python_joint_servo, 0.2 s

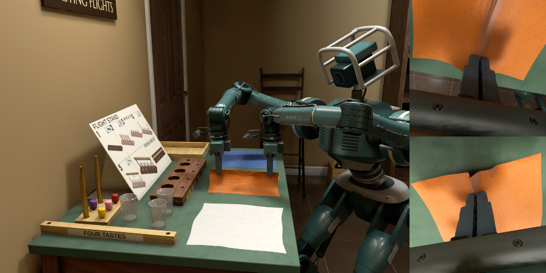R joints 117 32 -118 82 -65 81 -97, 528 -192 52, -1 0 -100, -65 -76 0, 2. L joints 110 4 -99 91 110 -82 45, 388 -69 52, 0 -1 -100, -64 -77 1, 2. Torso joints 262. Base. Camera 1167 835 488, -48 -84 -25, -87 50 -3
right.servo_j([2.034, 0.562, -2.064, 1.431, -1.141, 1.416, -1.700])
right.gripper.move(0.002)
left.servo_j([1.924, 0.061, -1.723, 1.591, 1.925, -1.436, 0.789])
left.gripper.move(0.002)
torso.move(0.262)
base.move(0.000, 0.000, 0.000)

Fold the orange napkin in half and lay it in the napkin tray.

right.servo_j([2.062, 0.558, -2.044, 1.410, -1.123, 1.463, -1.709])
right.gripper.move(0.001)
left.servo_j([1.951, 0.062, -1.689, 1.568, 1.955, -1.480, 0.778])
left.gripper.move(0.000)
